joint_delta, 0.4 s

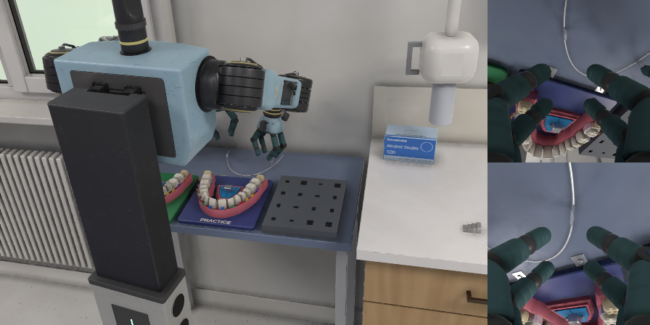R joints 65 11 -86 45 -95 75 -41, 538 -89 65, -15 13 -98, -29 -95 -8, 30, tips 18 -23 131, 19 23 131, -19 23 131, -19 -22 131. L joints 81 18 -104 68 -81 68 -11, 519 55 133, -10 -16 -98, 54 -84 8, 30, tips 19 23 131, 19 -23 131, -19 -23 131, -19 23 131. Torso joints 851. Base. Camera -851 -679 913, 78 38 -50, 40 -91 -8

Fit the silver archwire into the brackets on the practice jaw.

R499503499503497494496499t500500500i500500500m500500500r500500500 L425455486403481445453501t500500500i500500500m500500500r500500500 B500500500
